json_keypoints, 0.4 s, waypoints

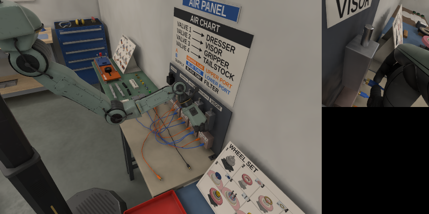R 606 -457 160, 26 -11 -96, -39 -92 0, 0, tips 21 43 128, 25 67 131, 8 54 75, -14 52 68. Base. Camera -123 -789 889, 61 52 -60, 65 -76 1
{"arm": {"points": [575.6, -444.0, 275.5, 610.4, -448.3, 160.3, 602.5, -466.6, 160.3], "thumb": [21.4, 42.6, 128.0], "index": [24.5, 67.0, 130.7], "middle": [8.0, 54.2, 75.5], "ring": [-13.9, 51.7, 67.8]}, "base": [0.0, 0.0, 0.000]}

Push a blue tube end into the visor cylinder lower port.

{"arm": {"points": [588.5, -449.4, 275.4, 623.5, -453.6, 160.2, 615.7, -472.0, 160.2], "thumb": [25.4, 60.0, 119.8], "index": [28.6, 49.3, 120.0], "middle": [8.0, 54.2, 75.4], "ring": [-13.9, 51.7, 67.7]}, "base": [-0.1, 0.0, -0.001]}
